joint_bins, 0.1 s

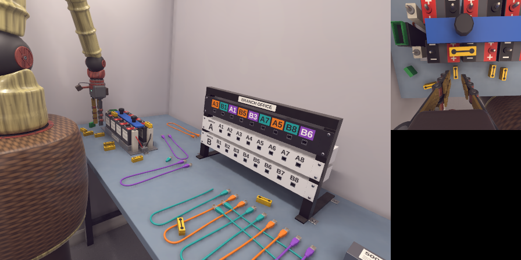R joints -37 12 41 101 -1 26 46, 411 283 82, 0 -1 -100, -15 -99 1, 29. Torso joints 316. Base. Camera -89 -748 440, 73 60 -33, 65 -75 9

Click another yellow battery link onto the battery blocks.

128 130 129 127 128 125 127 56 128 128 128 128
